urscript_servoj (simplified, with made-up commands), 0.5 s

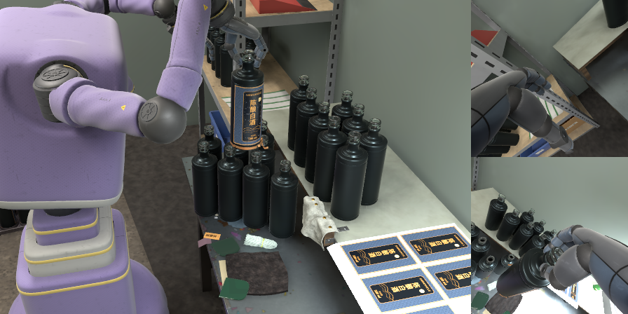R joints 105 53 -49 109 76 -110 46, 494 -316 563, 0 -1 -100, 100 1 0, 20, tips 19 33 102, 26 68 107, 7 68 107. L joints 77 73 -66 127 57 -73 56, 490 303 333, 0 1 -100, -100 0 0, 83, tips 17 11 104, 26 -92 107, 7 -92 107. Torso joints 276. Camera 207 -1430 1029, 20 82 -53, 97 -24 0
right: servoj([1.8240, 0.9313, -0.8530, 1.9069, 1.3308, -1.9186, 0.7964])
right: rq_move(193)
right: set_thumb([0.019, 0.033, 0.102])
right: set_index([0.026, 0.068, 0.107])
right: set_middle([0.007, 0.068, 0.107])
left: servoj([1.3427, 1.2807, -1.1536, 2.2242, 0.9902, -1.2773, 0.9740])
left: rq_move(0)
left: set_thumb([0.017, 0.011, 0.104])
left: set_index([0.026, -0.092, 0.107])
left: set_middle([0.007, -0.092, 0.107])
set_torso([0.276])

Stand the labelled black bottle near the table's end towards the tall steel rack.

right: servoj([2.1176, 0.6925, -1.2094, 1.8728, 1.4190, -1.8134, 1.0979])
right: rq_move(239)
right: set_thumb([0.020, 0.057, 0.087])
right: set_index([0.026, 0.046, 0.100])
right: set_middle([0.007, 0.057, 0.105])
left: servoj([1.3370, 1.2800, -1.1511, 2.2246, 0.9867, -1.2764, 0.9752])
set_torso([0.277])
